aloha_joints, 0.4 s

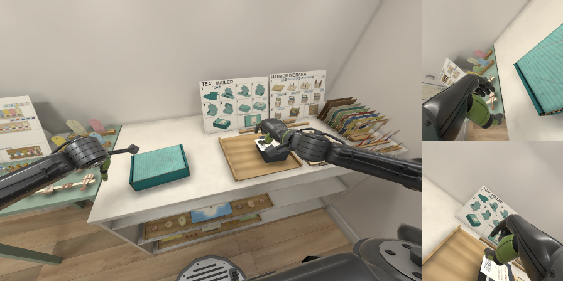R joints 50 85 -60 133 19 -45 73, 481 -303 1021, 50 4 -87, 86 7 50, 17, tips 15 25 124, 15 69 125, 7 44 74, -10 40 66, -21 39 60. L joints 73 56 -77 117 38 -98 68, 486 301 964, -5 31 -95, -95 -30 -5, 55, tips 15 -12 124, 21 -82 125, 4 -82 125, -13 -82 122, -28 -84 110. Torso joints 431. Base. Camera 103 -18 1405, 71 -16 -69, -22 -98 0
[1.274, 0.969, -1.348, 2.050, 0.660, -1.717, 1.183, 0.57, 0.015, -0.012, 0.124, 0.021, -0.082, 0.125, 0.004, -0.082, 0.125, -0.013, -0.082, 0.122, -0.028, -0.084, 0.110, 0.878, 1.483, -1.051, 2.316, 0.330, -0.784, 1.278, 0.18, 0.015, 0.025, 0.124, 0.015, 0.069, 0.125, 0.007, 0.044, 0.074, -0.010, 0.040, 0.066, -0.021, 0.039, 0.060, 0.431, 0.000, 0.000, 0.000]

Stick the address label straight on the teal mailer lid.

[1.275, 0.968, -1.348, 2.048, 0.659, -1.717, 1.183, 0.57, 0.015, -0.012, 0.124, 0.021, -0.082, 0.125, 0.004, -0.082, 0.125, -0.013, -0.083, 0.122, -0.028, -0.084, 0.110, 0.877, 1.482, -1.051, 2.315, 0.330, -0.784, 1.278, 0.18, 0.015, 0.025, 0.124, 0.014, 0.069, 0.125, 0.007, 0.044, 0.073, -0.010, 0.040, 0.066, -0.022, 0.039, 0.060, 0.431, 0.000, 0.004, -0.108]
